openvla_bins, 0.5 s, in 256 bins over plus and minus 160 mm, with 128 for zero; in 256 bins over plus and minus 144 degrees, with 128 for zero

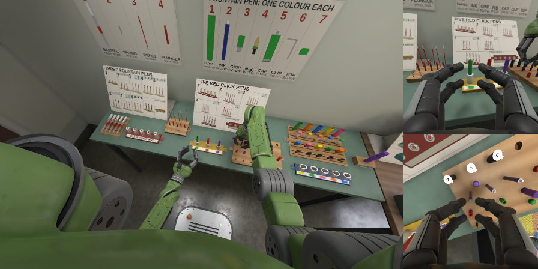R 229 48 873, 0 52 85, 82 49 -30, 15, tips 18 -15 147, 18 16 147, -18 15 147, -18 -15 147. L -58 90 830, 37 -78 50, 93 31 -19, 26, tips 18 21 147, 18 -21 147, -18 -21 147, -18 21 147. Base. Camera 833, 0 -52 -86

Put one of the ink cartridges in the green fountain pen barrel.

128 132 135 128 128 128 31 128 128 128 128 128 128 128 128 128 128 128 128 128 128 128 128 128 128 52 128 128 128 128 128 128 128 128 128 128 128 128 128 128 128
